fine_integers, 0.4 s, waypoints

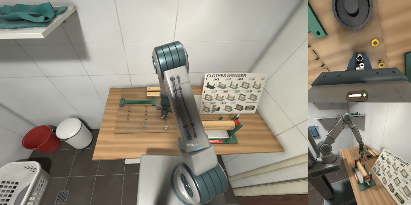R 493 89 804, 1 1 -100, -21 -98 -1, 18. Base. Camera -1 152 1567, 62 1 -78, 2 -100 0
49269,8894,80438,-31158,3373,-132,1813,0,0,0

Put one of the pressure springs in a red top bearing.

49230,8847,82124,-31152,3368,-135,0,0,3,1
